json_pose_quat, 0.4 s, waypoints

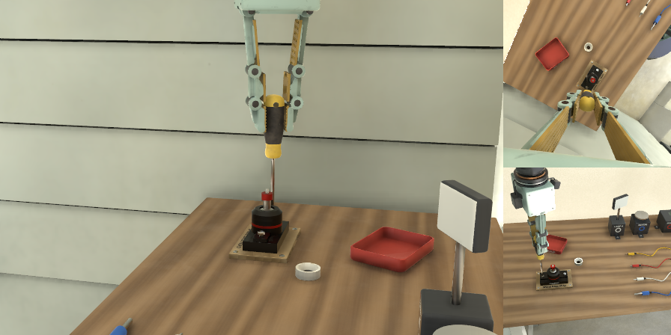R 771 -428 1055, 1 1 -100, -39 92 0, 30. Camera -237 -620 1234, 94 21 -25, 22 -98 0
{"arm": {"position": [0.771, -0.428, 1.055], "rotation": [0.008, -0.198, 0.980, 0.004], "gripper": 0.030}}

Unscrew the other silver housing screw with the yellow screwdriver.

{"arm": {"position": [0.773, -0.431, 1.053], "rotation": [0.000, -0.506, 0.863, -0.002], "gripper": 0.021}}
